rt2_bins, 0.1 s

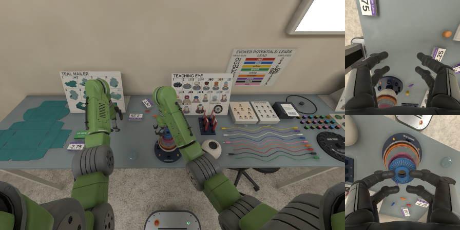R 515 33 173, 0 0 -100, -39 92 0, 25, tips 18 -21 130, 18 20 130, -18 15 128, -18 -15 128. L 564 318 170, 0 0 -100, 100 5 0, 62, tips 18 39 146, 18 -39 146, -18 -38 146, -18 39 146. Base. Head 0 50. Camera 112 2 792, 64 0 -77, 0 -100 0

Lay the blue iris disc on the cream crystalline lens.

0 128 127 125 128 128 128 235 128 128 128 128 128 128 128 128 128 128 128 128 128 128 128 128 128 128 130 128 128 128 128 128 128 128 128 128 128 128 128 128 128 128 128 128
